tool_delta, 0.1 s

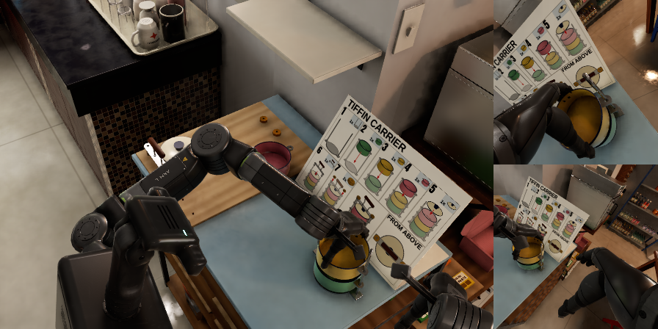R 320 832 434, -22 96 20, 66 0 75, 96, tips 15 -12 123, 21 106 124, 4 106 125, -13 107 122, -28 104 102. L 240 981 651, 0 100 -1, -77 0 -63, 96, tips 16 19 120, 22 -111 120, 4 -109 125, -12 -105 122, -28 -104 102. Base. Camera 1088, 1 73 69, 100 -1 0

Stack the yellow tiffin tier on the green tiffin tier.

R500499500500500500500 L500501509t496481504i498520505m502519502r502506501l500500500 B500500500
